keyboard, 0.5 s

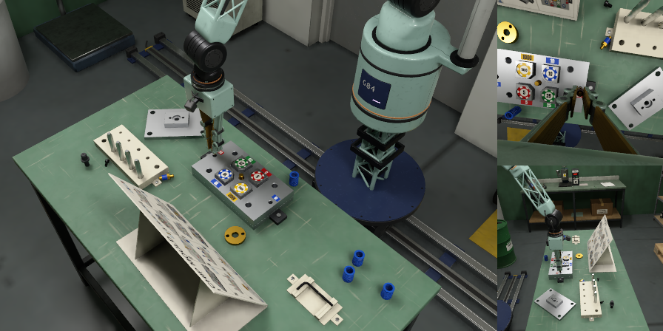R -118 1100 1066, 0 100 0, -68 0 74, 15. Base. Camera 1198, -1 75 66, 100 1 0

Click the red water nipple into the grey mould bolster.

> a1 f7 s1 x15
